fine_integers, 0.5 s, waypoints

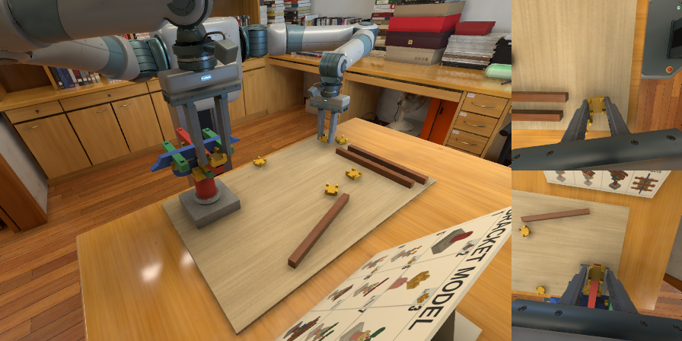R 597 -243 976, 0 0 -100, -2 -100 0, 44. L 456 267 781, 0 0 -100, -99 -15 0, 34. Base. Camera 1012 -413 1223, -70 45 -56, 58 81 -7
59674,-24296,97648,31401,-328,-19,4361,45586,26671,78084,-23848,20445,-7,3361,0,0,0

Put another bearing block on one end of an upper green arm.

58788,-30252,101718,31191,-3604,-22,4361,45115,18134,86985,-23475,20866,-52,2760,5,5,0
